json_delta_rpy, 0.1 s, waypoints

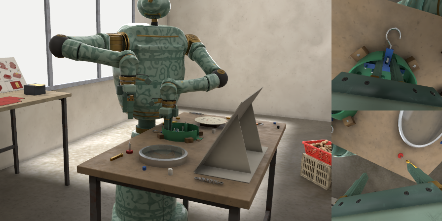R 375 -331 152, -1 0 -100, 95 -32 -1, 110. L 299 -67 18, 0 0 -100, -50 86 0, 20. Base. Camera 1604 -1014 458, -80 57 -21, 58 82 2

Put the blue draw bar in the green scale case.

{"right": {"position": {"x": 0.1, "y": -0.2, "z": 0.2}, "rotation": {"roll": 0.1, "pitch": -0.1, "yaw": -0.2}}, "left": {"position": {"x": 0.4, "y": -0.1, "z": -0.4}, "rotation": {"roll": 0.5, "pitch": 0.3, "yaw": 0.5}, "grip": 0.28}, "base": {"forward": -0.3, "left": 0.1, "turn_left": 0.0}}
